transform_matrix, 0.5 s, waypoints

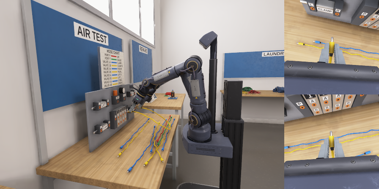R 511 36 232, 56 -8 -82, -12 -99 1, 12. L 515 235 248, 56 6 -82, 12 -99 1, 12. Base. Camera 98 1299 511, 30 -95 -14, -96 -29 -3
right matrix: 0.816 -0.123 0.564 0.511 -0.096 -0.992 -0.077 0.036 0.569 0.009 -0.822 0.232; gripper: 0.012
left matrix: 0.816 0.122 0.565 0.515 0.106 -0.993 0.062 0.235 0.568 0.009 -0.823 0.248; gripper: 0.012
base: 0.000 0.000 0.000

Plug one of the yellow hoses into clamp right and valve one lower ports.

right matrix: 0.819 0.005 0.574 0.577 0.004 -1.000 0.004 0.080 0.574 -0.001 -0.819 0.146; gripper: 0.000
left matrix: 0.819 0.009 0.574 0.580 0.012 -1.000 -0.001 0.238 0.574 0.007 -0.819 0.177; gripper: 0.000
